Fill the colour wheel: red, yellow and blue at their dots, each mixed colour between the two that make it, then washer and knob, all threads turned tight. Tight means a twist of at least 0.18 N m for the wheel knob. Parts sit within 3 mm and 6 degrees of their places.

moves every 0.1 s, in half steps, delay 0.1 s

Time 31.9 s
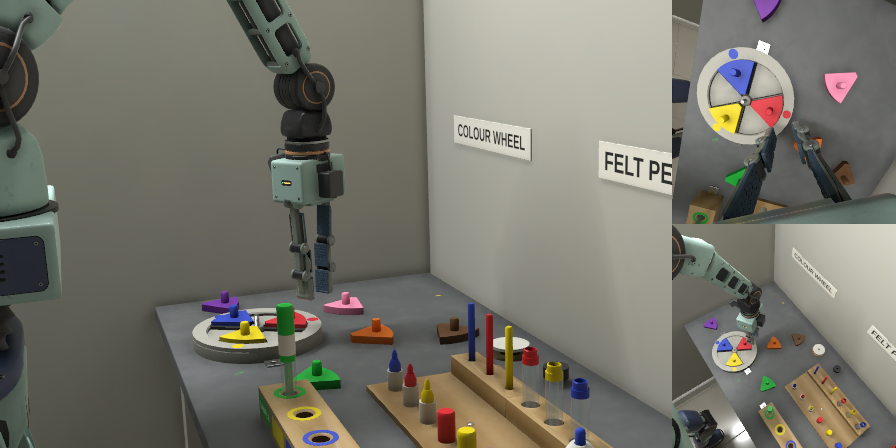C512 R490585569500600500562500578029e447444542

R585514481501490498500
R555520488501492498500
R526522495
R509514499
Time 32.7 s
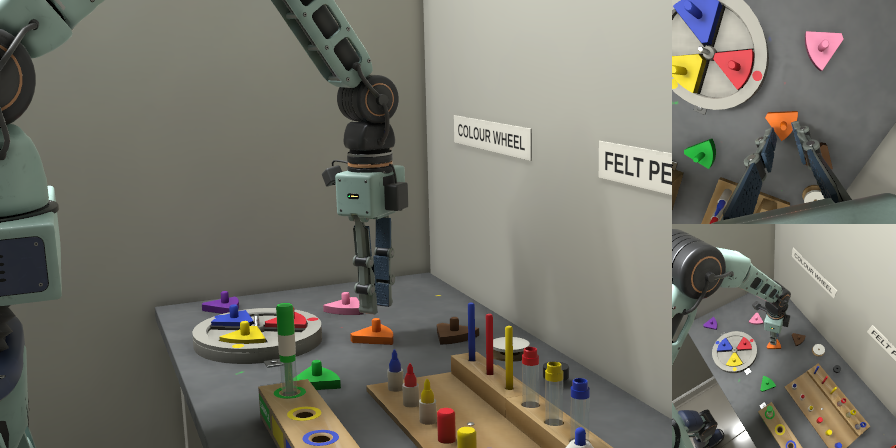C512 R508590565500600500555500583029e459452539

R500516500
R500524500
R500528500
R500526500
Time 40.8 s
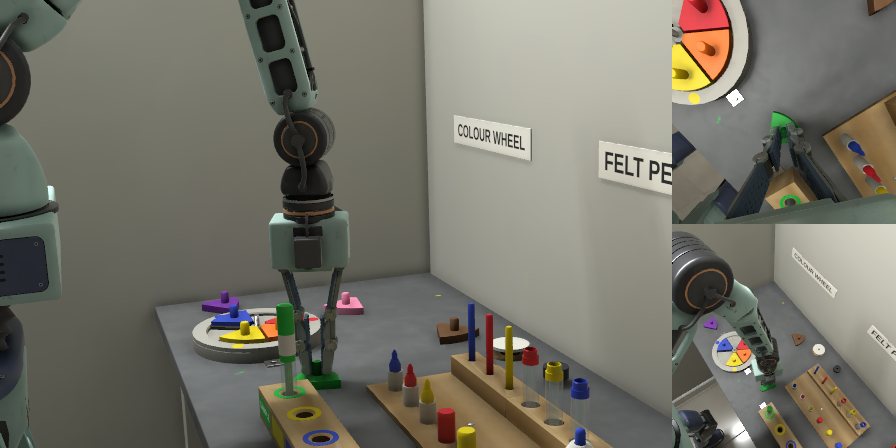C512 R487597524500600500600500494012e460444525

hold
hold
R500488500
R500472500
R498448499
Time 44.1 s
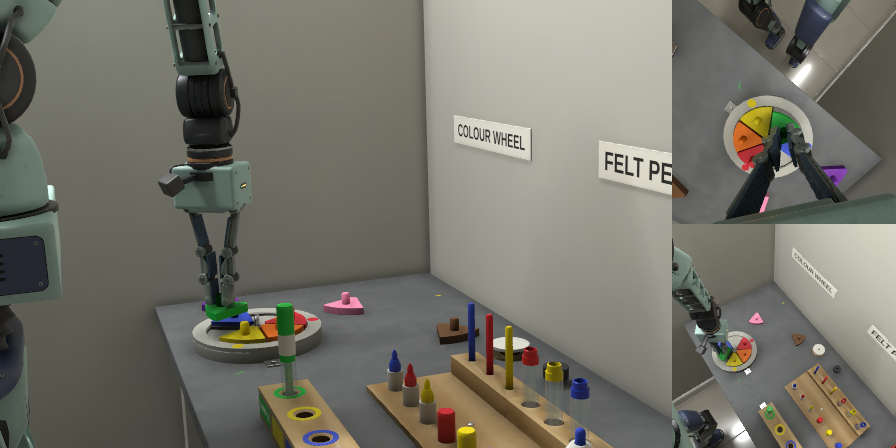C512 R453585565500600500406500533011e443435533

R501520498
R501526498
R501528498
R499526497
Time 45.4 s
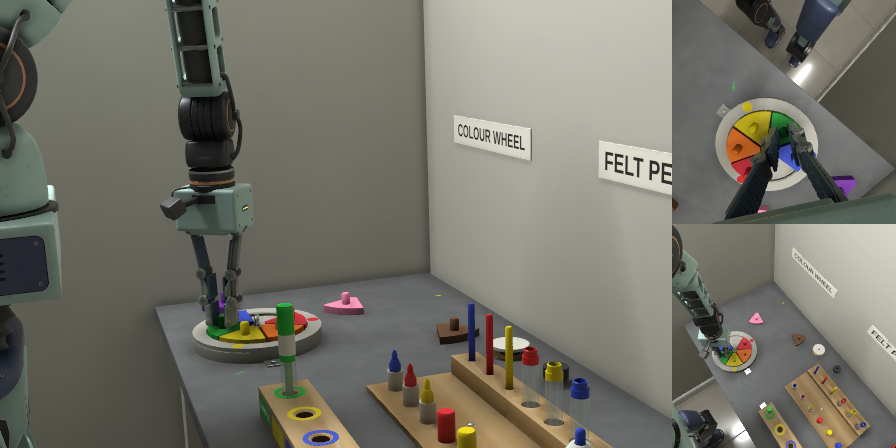C512 R453593565500600500406500533021e445440539

hold
hold
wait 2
R500488500
R499476502
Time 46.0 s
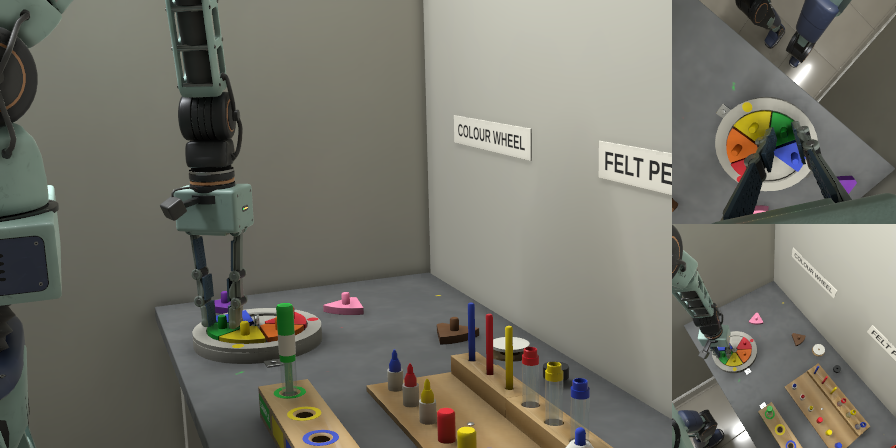C512 R453593565500600500406500533029e445440539

R498466516
R496462537500502500500
R493474566500504500500
R490490589500504500500
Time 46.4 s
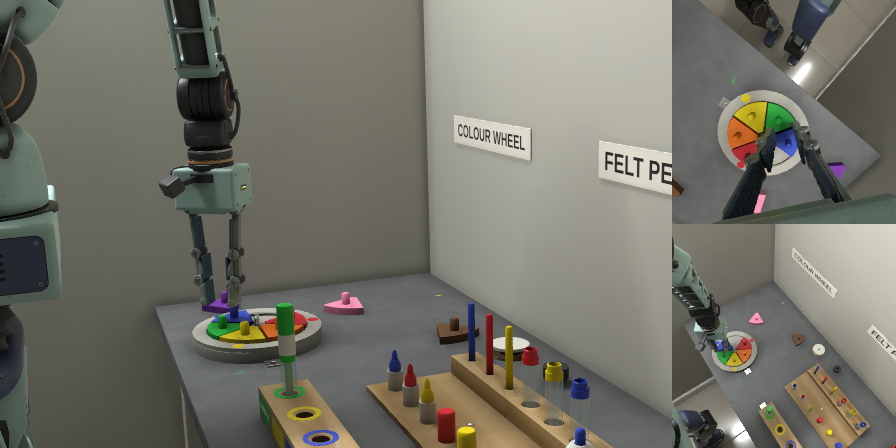C512 R453586570500600500406500534029e443436535

R488500599500504500500
R488502599500504500500
R491500598500504500500
R492502596502504501500
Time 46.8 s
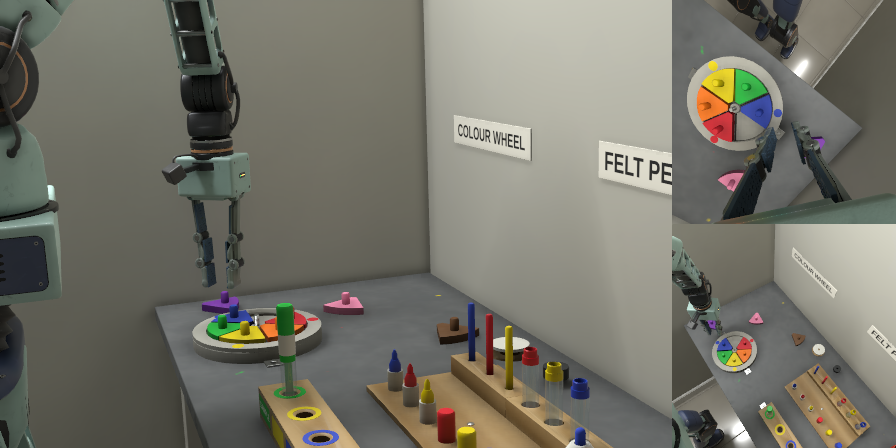C512 R450585592500600499407500537029e441441544

R491510587502504501500
R490516574
R494520547503502499500
R498520521
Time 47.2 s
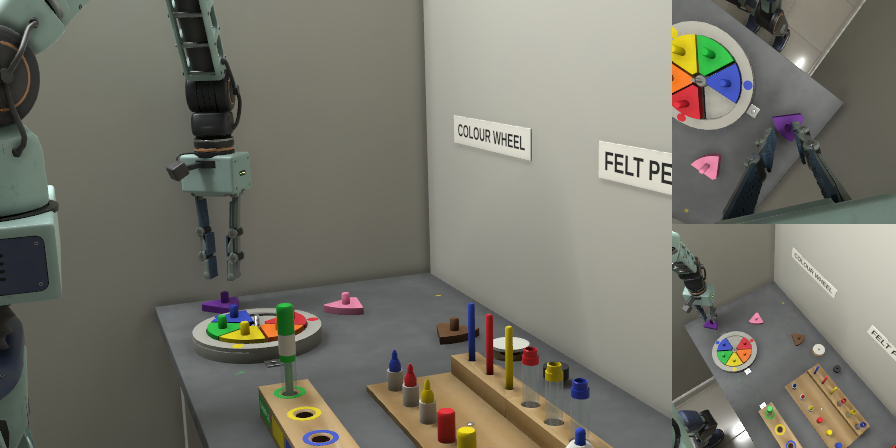C512 R448588609499600499408500539029e440450553

R502512505
hold
R501500498500500500500
hold
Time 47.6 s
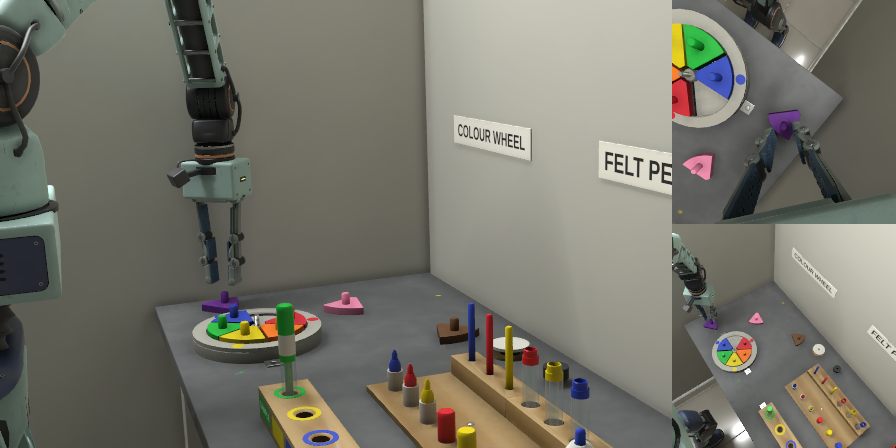C512 R449590611500600500408500540029e440452556

R500502500
R500508500
R500516500
R500524500
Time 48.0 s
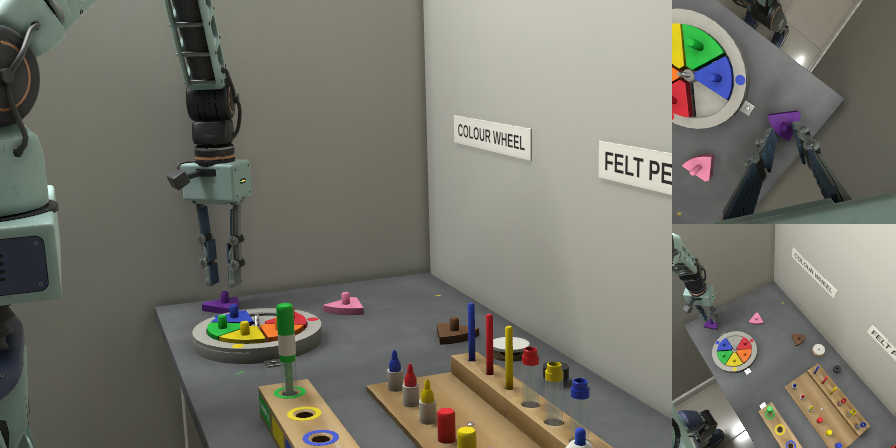C512 R449591611500600500408500540029e440453556

R500530500
R500528500
R500518500
R500508500
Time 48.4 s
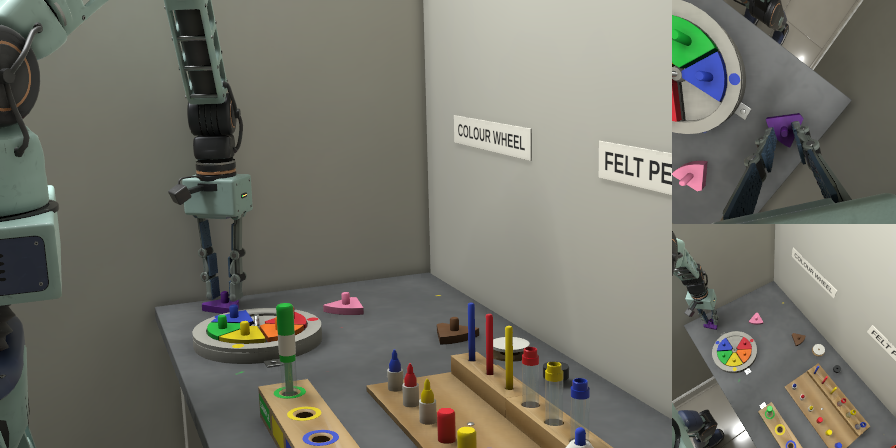C512 R449597611500600500408500540029e441456559

hold
hold
R500500500500500500470
hold
hold
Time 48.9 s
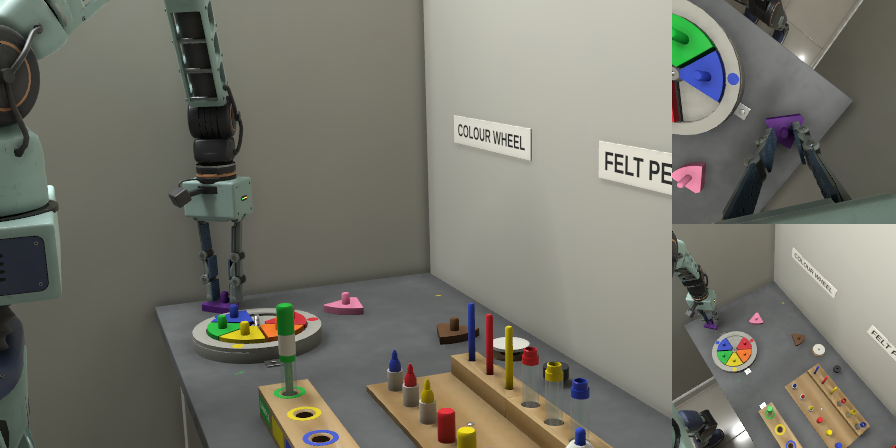C512 R449598611500600500408500540026e441457559

hold
hold
hold
hold
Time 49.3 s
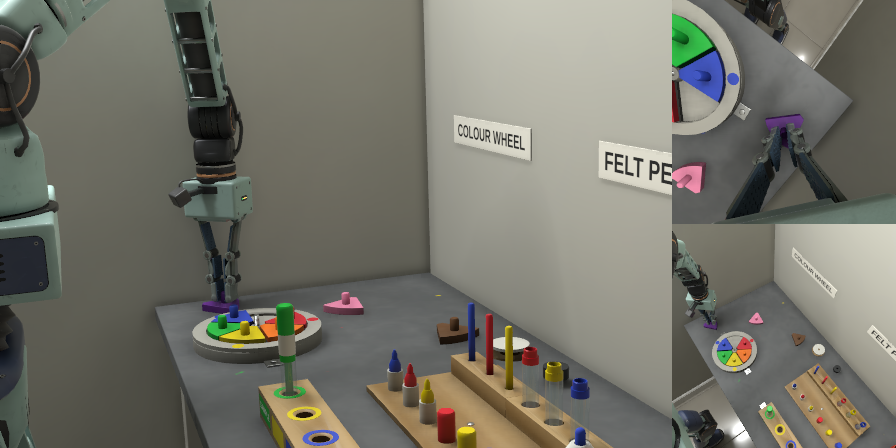C512 R449598611500600500408500540011e441457559

hold
R500488500
R500474500
R500450500
R503434497500494500500
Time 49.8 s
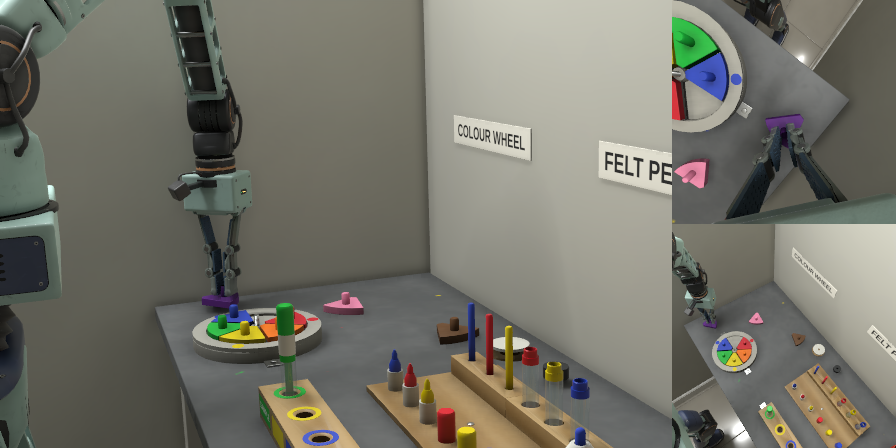C512 R449594611500600500408500540011e441455558

R515438478500470500500
R529456456500446500500e535468445
R534478447500434500500
R537494446498430499500
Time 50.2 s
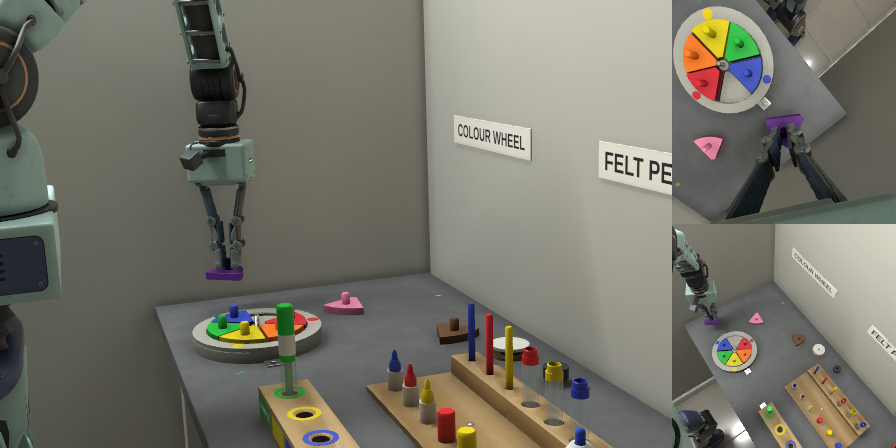C512 R453582604500600501401500512011e443446548

R535500445498428499500
R536500443499428502500
R538500444499428502500
R537502446500430500500
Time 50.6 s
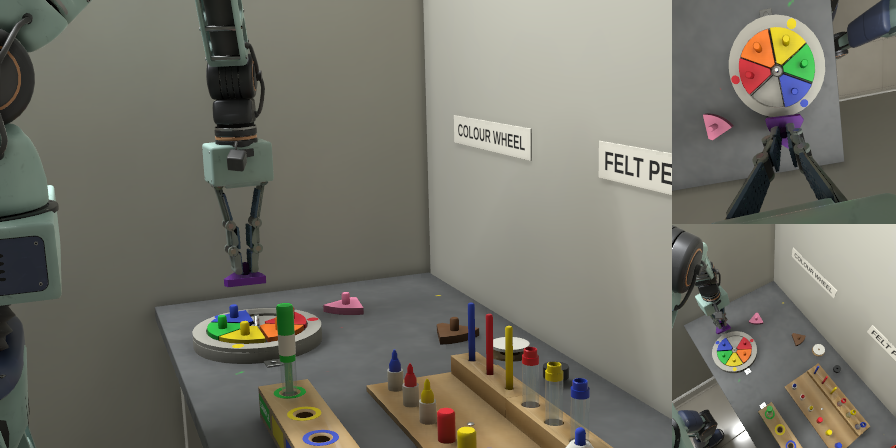C512 R461582592500600500409500459011e452444538

R533506451500436500500
R528510457500442500500
R518518471498460499500
R509520484498480499500
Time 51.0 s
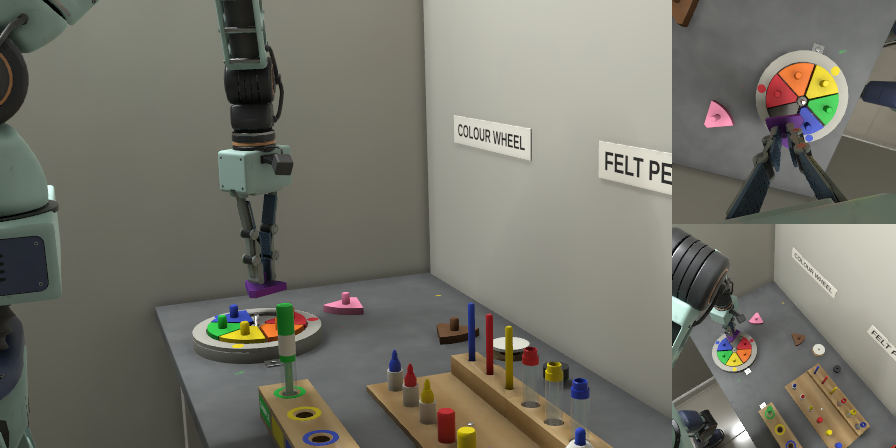C512 R467583582500600500437500423011e460445528

R504512495
R501504498500498500500
hold
R500500500
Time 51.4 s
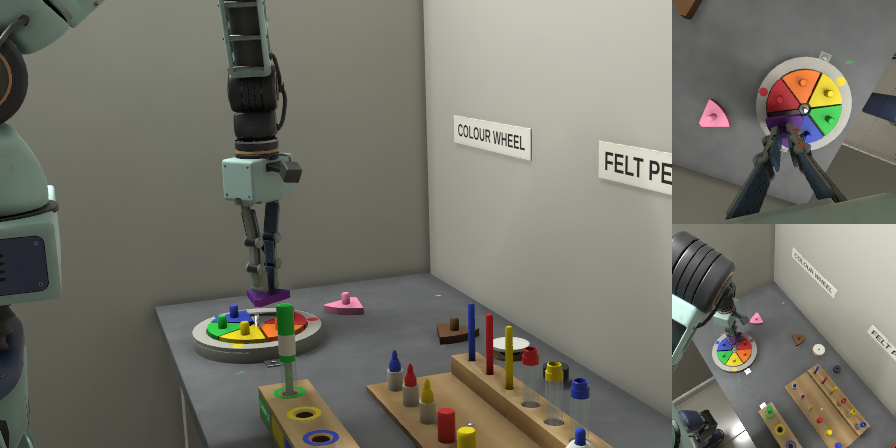C512 R468586580500600499441499419011e462446527

R502500501502500501500
R503500499506502500500
R502502494512502503500
R505512493516502504500
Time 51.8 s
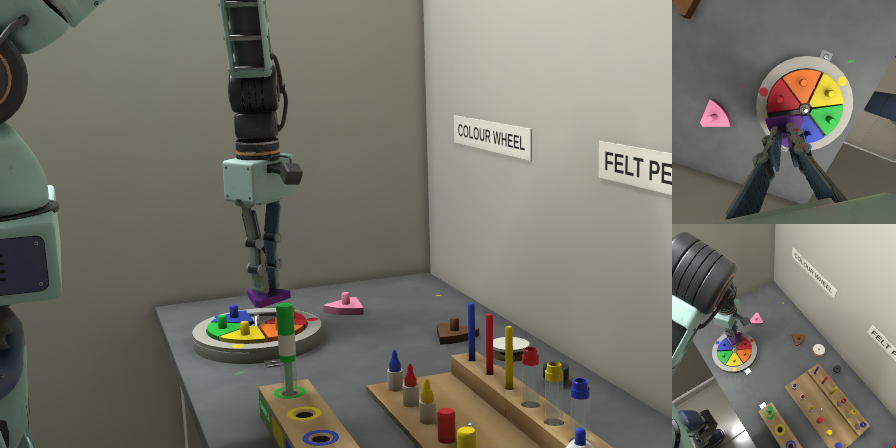C512 R468586580499600503441502419011e462446526

R505524493517502505500
R503530497
R500528500504500501500
R502522501
